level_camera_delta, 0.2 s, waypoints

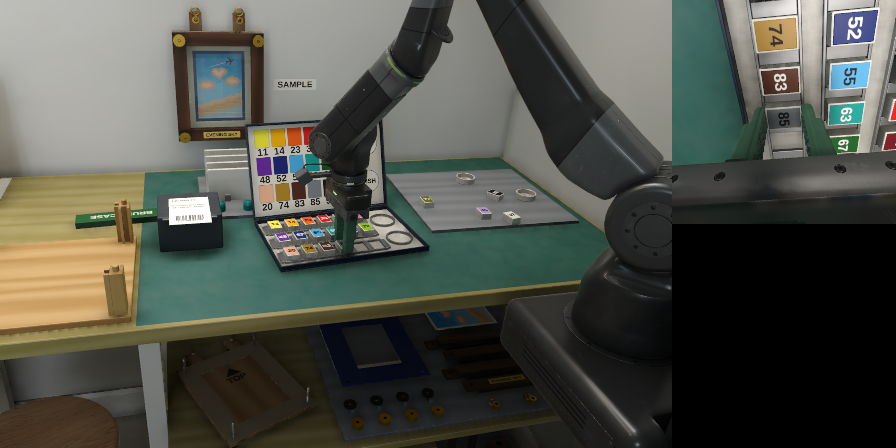R 45 557 1040, 0 100 0, -36 0 93, 33. Base. Camera 1382, 2 45 89, 100 -5 0

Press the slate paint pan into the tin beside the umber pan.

R500501500500500500515 B500500500
